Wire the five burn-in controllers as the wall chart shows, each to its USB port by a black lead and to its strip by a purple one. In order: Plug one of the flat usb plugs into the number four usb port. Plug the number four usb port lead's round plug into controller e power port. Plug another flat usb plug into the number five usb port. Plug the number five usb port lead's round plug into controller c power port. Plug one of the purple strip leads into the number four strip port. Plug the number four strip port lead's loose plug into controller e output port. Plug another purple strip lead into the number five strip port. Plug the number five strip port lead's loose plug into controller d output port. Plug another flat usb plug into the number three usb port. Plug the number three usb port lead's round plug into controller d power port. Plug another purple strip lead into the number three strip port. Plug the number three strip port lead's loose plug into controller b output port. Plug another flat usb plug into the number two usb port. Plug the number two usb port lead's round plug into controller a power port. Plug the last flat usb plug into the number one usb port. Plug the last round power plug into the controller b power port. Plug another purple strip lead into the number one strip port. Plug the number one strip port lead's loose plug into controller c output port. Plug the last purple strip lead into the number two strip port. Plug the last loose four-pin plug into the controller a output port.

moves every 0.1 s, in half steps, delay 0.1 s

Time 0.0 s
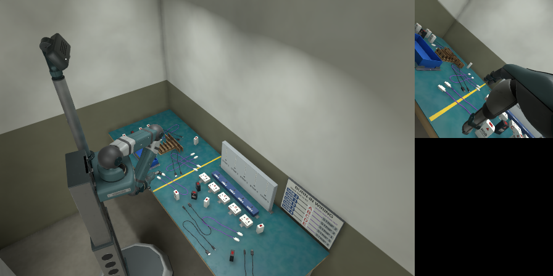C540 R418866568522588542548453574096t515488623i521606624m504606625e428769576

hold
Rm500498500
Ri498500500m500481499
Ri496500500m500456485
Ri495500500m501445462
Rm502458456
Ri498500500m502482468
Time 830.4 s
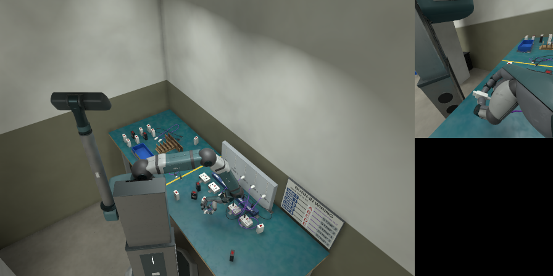C540 R501876513452564440422500562002t517532607i519552608m507544565e504771522

R500570502
R500568502i501494496
R500568500t500502498m500500499
R500566500t500503498m500501498
R498556500t500504498i501493496
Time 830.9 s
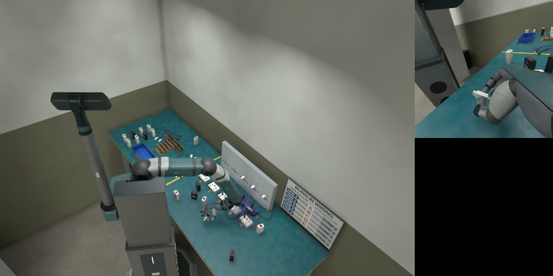C540 R501895513452564440422500562001t517531607i519551608m507544565e504790522

R498544502i502493495m500501498
R500534502
R500528500t500501498i501495496
R500520500t500502498i497495498m500499501
R500514500m500499502
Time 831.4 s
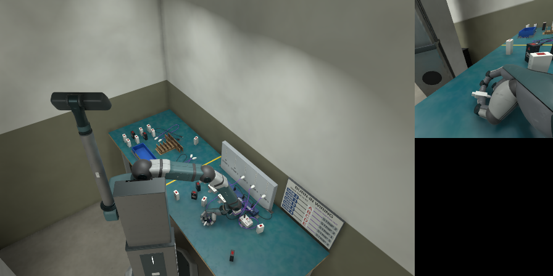C540 R500905513452564440422500562001t518532607i522552608m507545563e502799522

Rm500499503
hold
Rt499503498i501494496
Rt500504498i502493496m500501500
hold
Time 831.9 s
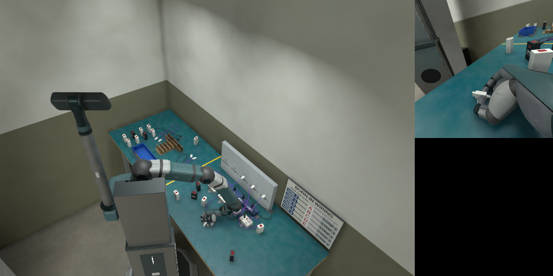C540 R500905513453564440421500562000t518533607i519552609m507544565e502800522

R500504502t499500499i500499497m500500502
Rt499495501i498509499m500498504
Rt499492501i497515499m500499508
Rt499492501i497516500m500500509
Rt498493501i498509500m500502508
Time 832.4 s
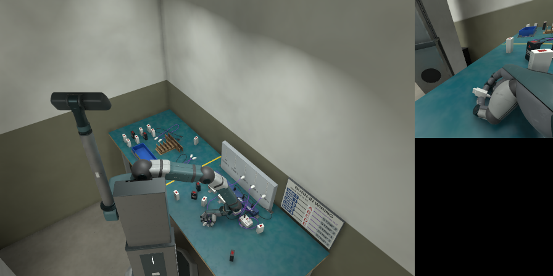C540 R501906512453565440421500562010t518528607i519563608m507542569e502800522

Rt498496499m499502506
hold
Rm500502504
Rt498499499m500502504
R497502504i500499500m500501502
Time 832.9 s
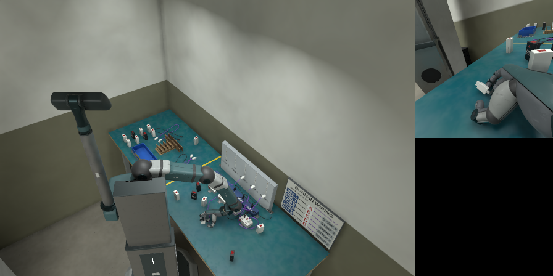C540 R501905512453565440422500562017t517523606i517568608m506543574e502800522

R497498504t500503499i501497499m500500499
R497490504t501505499i501495498m500500497
R497478504t501506499i501495498m500500497
R501472504t500500501i499503501m500500501
R507478507500498500500
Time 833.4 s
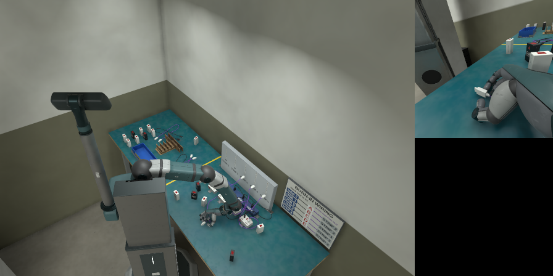C540 R500902513453565440421500562011t517528605i518564606m506543571e503795523

R514486512500496500500
R525486520500494500500
R530484527500494500500
R524486524500494502500
R517490517
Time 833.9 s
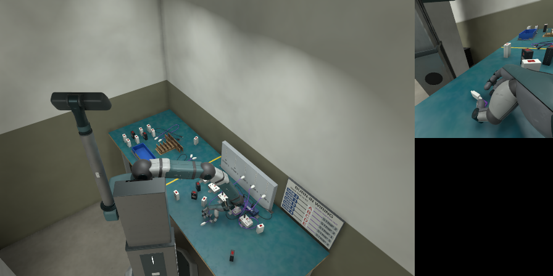C540 R506898517456565438419500558015t517526606i517569608m506543574e502795526

R509496508500498500500
R502498502
hold
hold
hold
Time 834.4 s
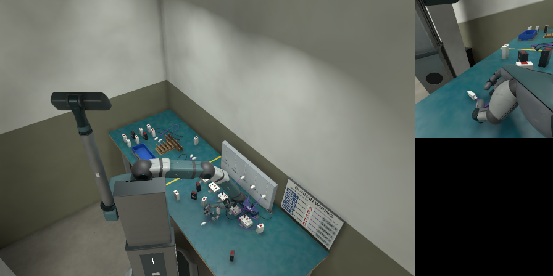C540 R508897519456564437418500557015t517526606i517569608m506543574e502796527

hold
R498502500
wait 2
R498500498
R489502492500502500500
R480504485500504500500
R473504477500506500500
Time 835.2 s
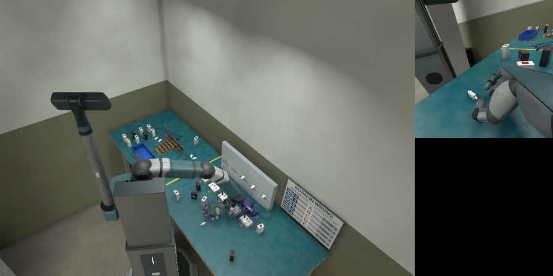C540 R506898518456564438418500558015t517526606i517569608m506543574e502795526

R470506475500506500500
R467506476500506500500
R467508478500506500500
R480512485
R491516490500504500500
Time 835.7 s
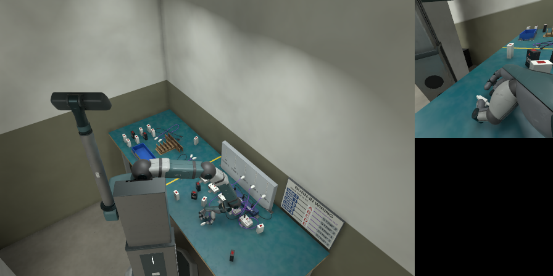C540 R498900512452564440422500562015t517526606i517569608m506543574e504792522

R501518496
R505518497
R509512493500502500500
R512504490500504500500
R514502490500504500500
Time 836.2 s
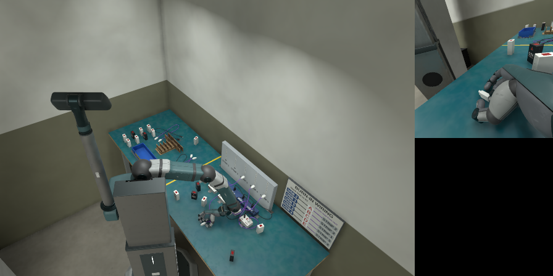C540 R499903510451564441423500564015t517526606i517569608m506543574e503796520

R514502490500504500500
R511502492500504500500m500500501
R511502494i500499500
R509504493500502500500
R509504495
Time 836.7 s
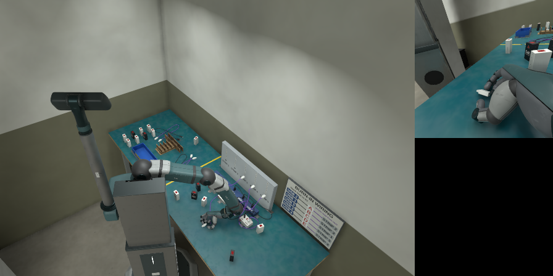C540 R502904508449564443425499566016t517526606i517569608m506543574e503799517

R509506495498502500500
R509506497498502498500
R506506499
hold
hold
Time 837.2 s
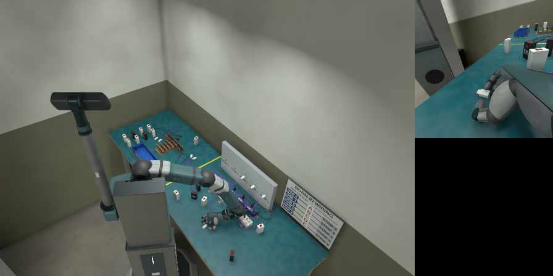C540 R503904507448564444426500567015t517526606i518568606m506543575e502800516

Ri499500502
hold
Rt501505500i500496502
Ri500496501
hold
Rt500502500i499496501
Ri500496501
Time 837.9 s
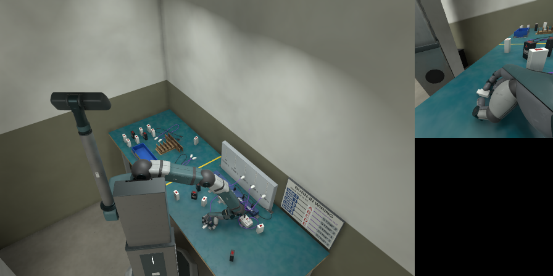C540 R503904507448565444426500567009t518530606i518564607m506543575e502800516

Rt500502500i500496501
Rt500503500i500496501
Rt500503500i500496501
Rt500503500i500496501
Rt500503500i500496501
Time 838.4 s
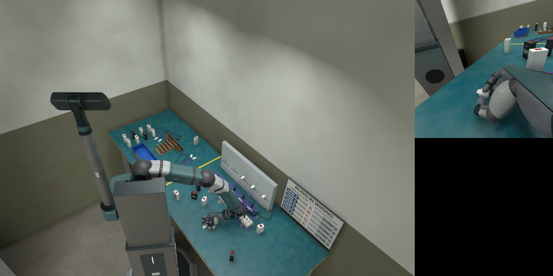C540 R503904507448564444426500567003t517534607i519559607m506543575e502800516

Rt500503500i500496501
Ri500496501
Rt500497500i500496501
Rt500497500i500496501
Ri500496501
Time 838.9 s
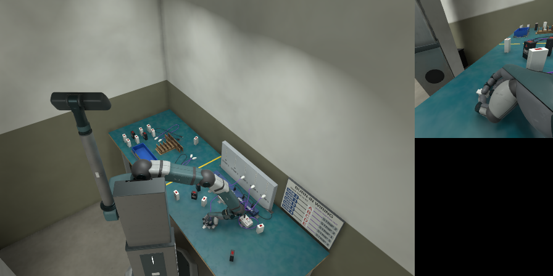C540 R503904507448564444426500567000t517535607i519553607m506543575e502800516

Ri500497500
Ri500497500
Rt500502499i500500501
Rt500505498i500498499m500500498
Rt501507497i501497498m500500497
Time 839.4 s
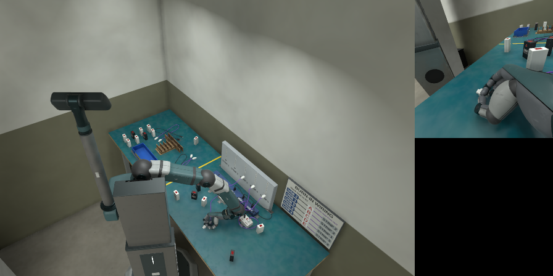C540 R503904507448564444426500568000t517535606i520549606m506543574e502800516

R500504500t501507497i501496498m500500497
R500506500t501506498m500500497
R500508500i500496498m500500497
R500510500m500500497
Ri499496498m500500497
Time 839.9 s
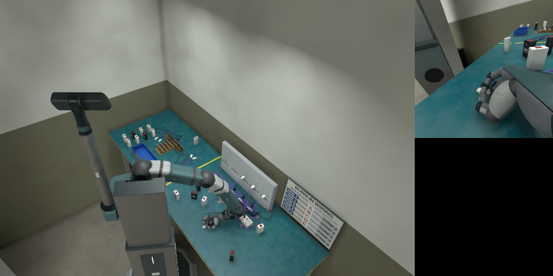C540 R504905507448565444426500568000t518538605i522548606m506544570e502801516

R500510502m500500497
R500508502m500500497
R500506502m500500497
R500504502m500500497
Rm500500497
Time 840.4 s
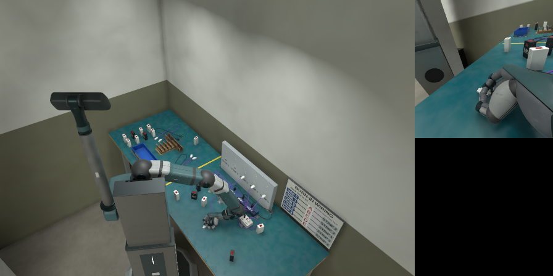C540 R503904507449565444426500567000t517538605i521548606m506544565e502800516

Rt501505498m500501498
Rm500501498
hold
R500502500t501509496i501493496m500500501
R500496502t503517490i503486489
R500488502t504525482i505479481
R502482502t505526481i506478479
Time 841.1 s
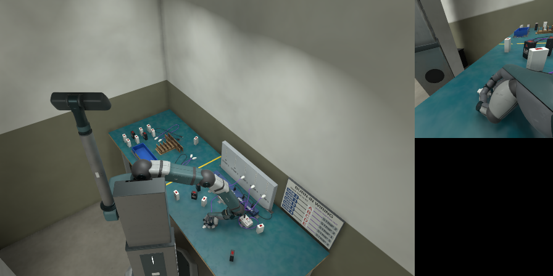C540 R503903507449565444426500567000t517539605i520548607m506545564e503799516

R500476500m500500499
R498478500t504522484i504482484
R500482500t503516489i503488489m500501497
R502490500t502512492i502491492
Rt502510493i502493493m500501497
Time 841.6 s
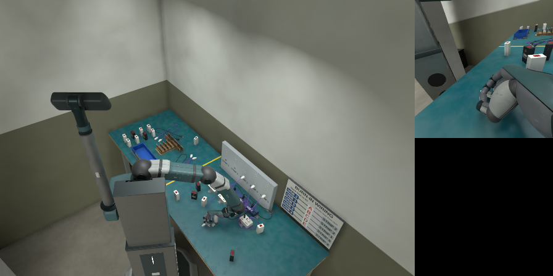C540 R504898507449565443426500567000t517540606i520549607m506545561e504793516

Rt502509493i502493494m500501498
Rt501504496i501497497m500501498
Rt501500499i501501500m500501498
R498498500t500498500i500503501m501500500
R498490500t500494501i500507502m500499503
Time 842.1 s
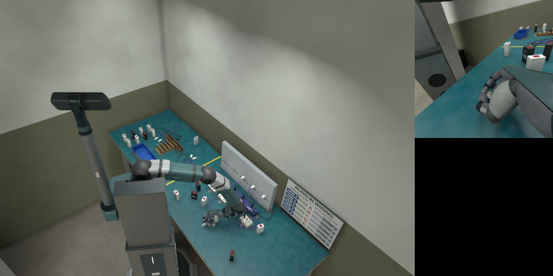C540 R503898507449564443426500567000t517539605i520551606m506546559e504793516

R500478500t499488502i498515502m500497509
R502458500t499485502i497519501m499497513
R500438500t499488501m500499511
R500418498t500494500
R500404498m500501503
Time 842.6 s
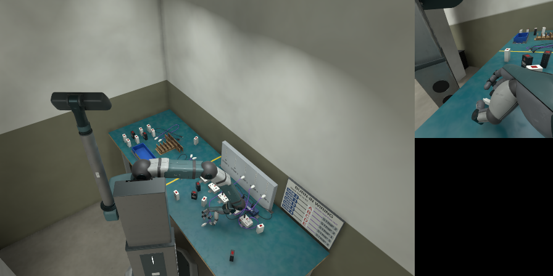C540 R503885507449565443426501567020t516523607i517571608m506543573e505779516

R500398498500500502500
R500398500i500499500
R500404500500500498500t500501500
R502410500499500494500
R504420501500500490500i500499500
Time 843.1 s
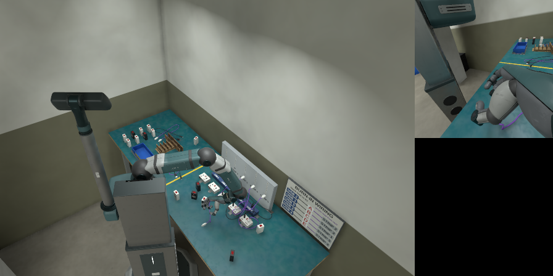C540 R504860507451566444426502567020t517523606i517571608m506544574e501755516

R506432501501500484500
R506444501502500476500
R508452503501500470500
R508456503502500466500
R508458503502500466500
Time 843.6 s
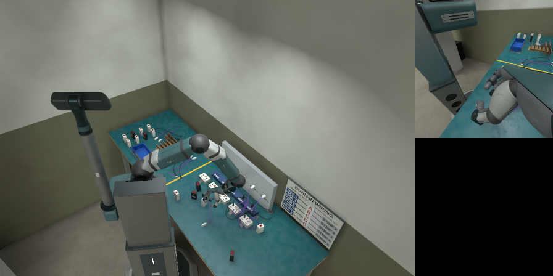C540 R506846508468576444428519567019t517523606i517570608m506544574e491733516

R508460501503500468500
R508460501503498468500
R508464501503498470500
R506470501502500476500
R504480501501500484500
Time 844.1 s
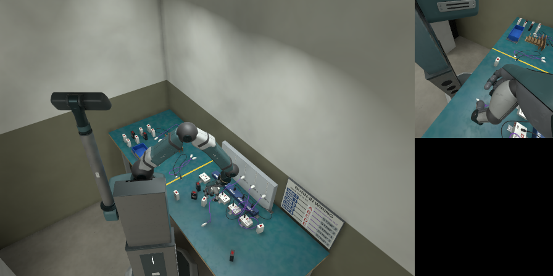C540 R509836509490583446435536567019t517523606i517570608m506544574e477717516

R504488501502500490500
R502494500501500494500
R500496500500500498500
hold
hold
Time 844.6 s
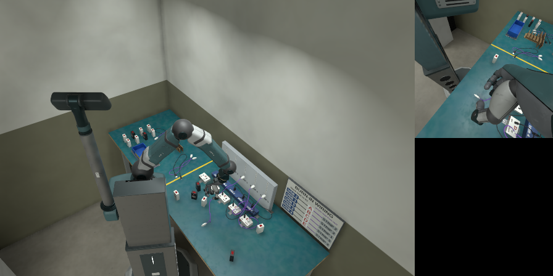C540 R509834509495584446437539567019t517523606i517570608m506544574e474714516

B501500499
B505500491
B512500475
B520499457
R500502502 B527499443
B531498435
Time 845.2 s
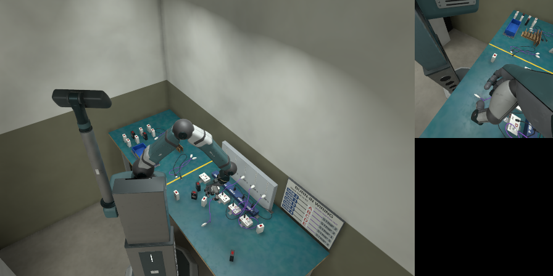C540 R510834507490584447443539572019t517523606i517570608m506544574e475715517

R500500500 B533498431
B532498434
B528498443
B522499455
B514499473
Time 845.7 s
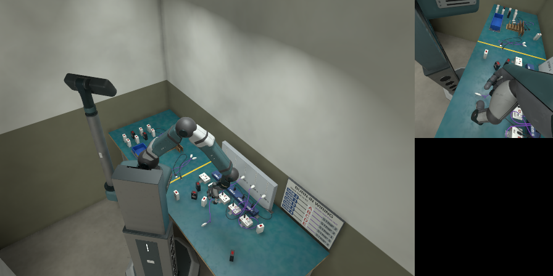C540 R509835502478584450461539583019t517523606i517570608m506544574e478714520

hold
R500500500
hold
hold
R501508504501500504500
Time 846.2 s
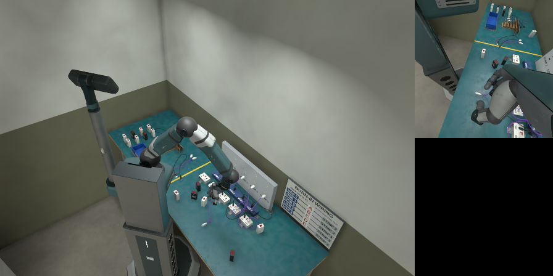C540 R509835502476584451464539585019t517523606i517570608m506544574e479715520

R501518506503498507500
R500532510504496513500
R499546516505494519500
R502562523506494525500
R502572525505492529500
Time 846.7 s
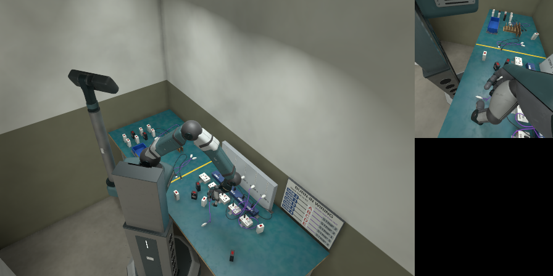C540 R509842505468582453457532584019t517523606i517570608m506544574e489725520

R500576524507492532500
R500578526507492532500
R498578526505492531500
R498578526505492529500
R498578522506492527500
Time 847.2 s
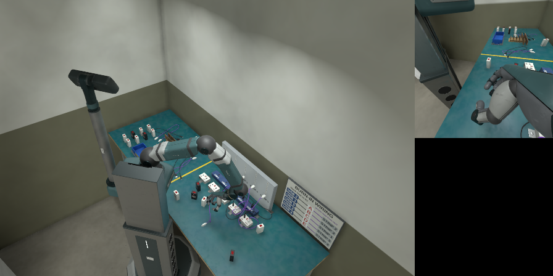C540 R509862512449573454445513582019t517523606i517570608m506544574e506752522

R499578520504492523500
R498578514503496517500
R498578510502496512500
R497576506
R497574504
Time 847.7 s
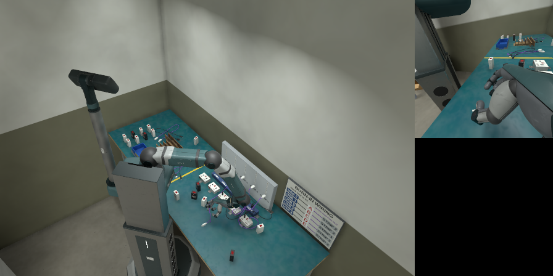C540 R508882516439564454439499580019t517523606i517570608m506544574e511779525

R500564500
R500554500
R500538500
R500524500
R500510500
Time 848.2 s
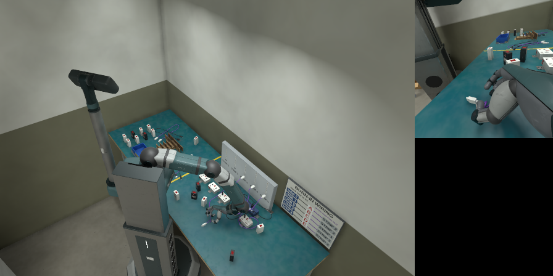C540 R508896516439564454439500580019t517523606i517570608m506544574e510792525

hold
R500500500
hold
R498500500
R487502492500504500500
R476504484500506500500
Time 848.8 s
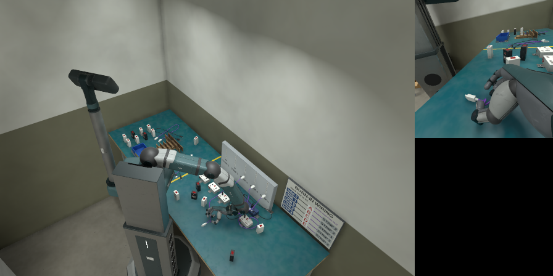C540 R508897516439565454439500580019t517523606i517570608m506544574e510792524

R467506480500508500500
R465508480500510500500
R468512483500508500500
R476514486500506500500
R487518492500504500500
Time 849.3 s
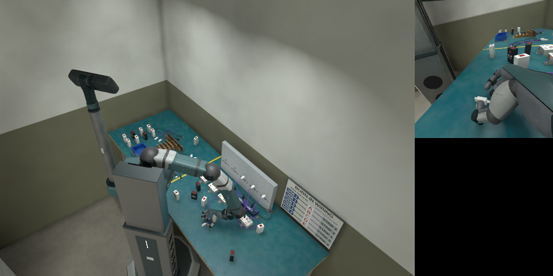C540 R499900511436565458446500584019t517523606i517570608m506544574e509791518

R497520495
R505516493500502500500
R508508489500504500500
R509504485500504500500
R511502486500504500500
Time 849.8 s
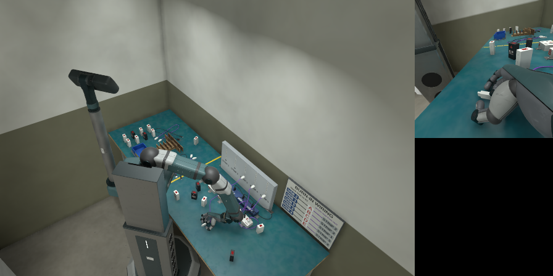C540 R499903509435564460448500585019t517523606i517570608m506544574e508795516

R510504487500504500500m500499501
R508506489498504500500
R508504491
R507502493500502500500m500500501
R507502493500502500500
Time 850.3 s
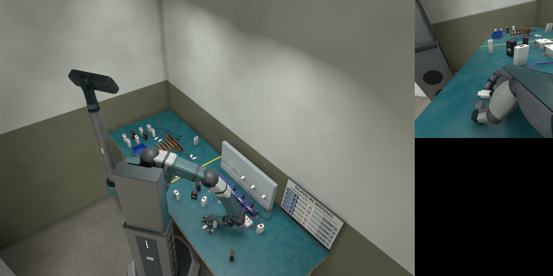C540 R502904505433565463451500587018t517523606i517570608m506543574e506798514

R505502493
hold
hold
hold
Rt501505500
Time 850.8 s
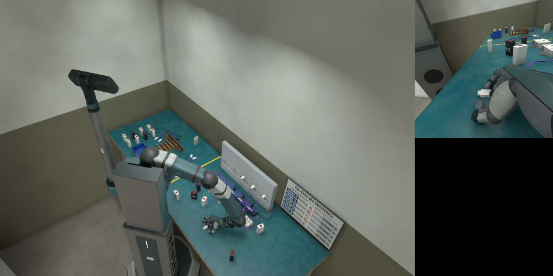C540 R503904504433565463452500588019t517523606i517571608m506544575e506799513

hold
hold
hold
Rt500501500m500500499
Rt500497500
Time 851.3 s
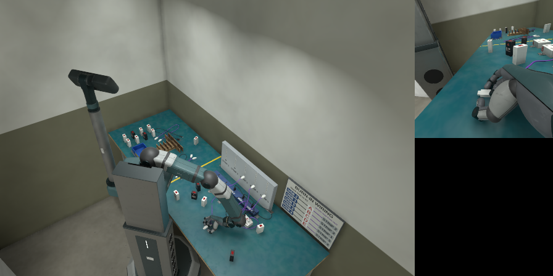C540 R503904504433565463452500588014t518528606i517571608m506544575e506799513

Rt499499499i500496499
Rt500502499i501494498m500500497
R500502500t500504498i501493497
R500502500t501505499i501495498m500500497
Ri500496499m500500497
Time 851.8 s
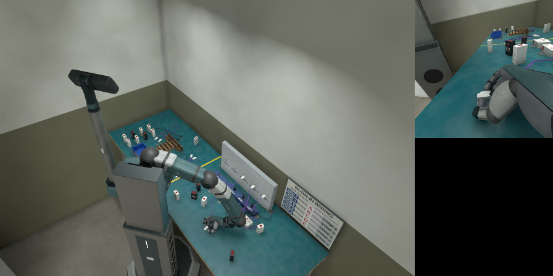C540 R503904504433565463452500588009t517531605i518564606m506544571e506799513

Rm500500497
Rt500502499i500498500m500500497
Rt500501500i500499501m500500497
Rm500500497
Ri500499501
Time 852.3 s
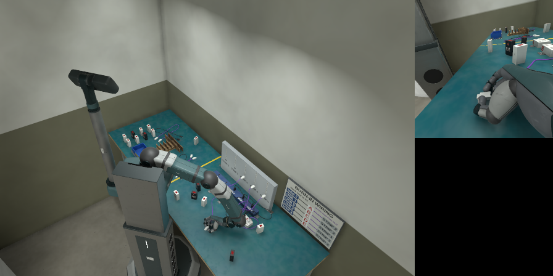C540 R503904504433565463452500588005t518533605i518562606m506544567e506799513

R500502500m500501499
R500504500t500501500i500499500
R500508500i500498500m500500501
R500510500t500502500
hold
